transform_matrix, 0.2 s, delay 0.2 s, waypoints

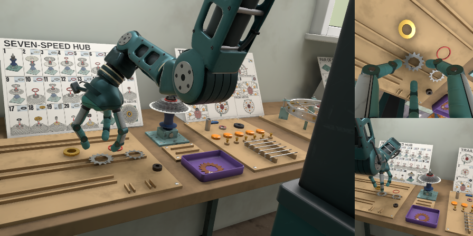R 460 89 58, 0 0 -100, 0 -100 0, 60, tips 0 -39 152, 33 19 152, -33 19 152. Base. Camera -198 317 367, 79 -53 -32, -52 -84 11
matrix: 1.000 0.002 0.002 0.460 0.002 -1.000 -0.004 0.089 0.002 0.004 -1.000 0.058; gripper: 0.060; thumb: 0.000 -0.039 0.152; index: 0.033 0.019 0.152; middle: -0.033 0.019 0.152
base: 0.000 0.000 0.000

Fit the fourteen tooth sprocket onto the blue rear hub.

matrix: 1.000 0.002 0.002 0.460 0.002 -1.000 -0.003 0.089 0.002 0.003 -1.000 0.052; index: 0.034 0.019 0.152
